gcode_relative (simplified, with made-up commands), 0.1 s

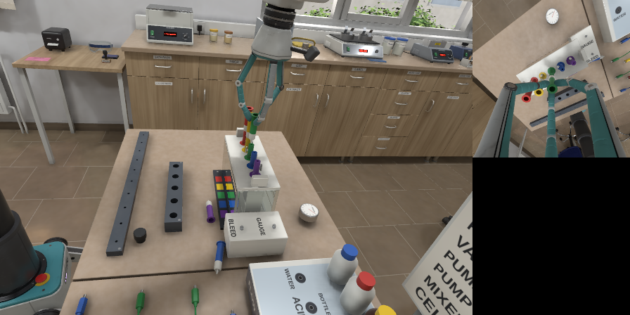R 704 -258 247, -6 4 -100, -96 -28 4, 11, tips 0 -10 199, 12 7 199, -10 6 199. Base. Camera 409 -776 526, 37 75 -55, 92 -38 10

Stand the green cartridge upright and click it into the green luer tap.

G91 G1 X0.0 Y0.0 Z0.0 A0.0 B0.0 C0.0 S0.0
